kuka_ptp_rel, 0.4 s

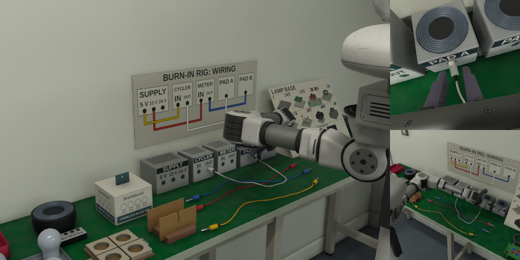R joints -11 91 100 94 130 72 -83, 820 -336 63, 63 -11 -77, -17 -99 0, 26. Torso joints 616. Base. Camera -127 924 637, 68 -67 -29, -70 -72 0

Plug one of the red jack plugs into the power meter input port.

PTP_REL {A1 -4.52, A2 2.51, A3 -0.86, A4 7.29, A5 -2.97, A6 -6.50, A7 9.19}
SET_torso({t1 -1.7})
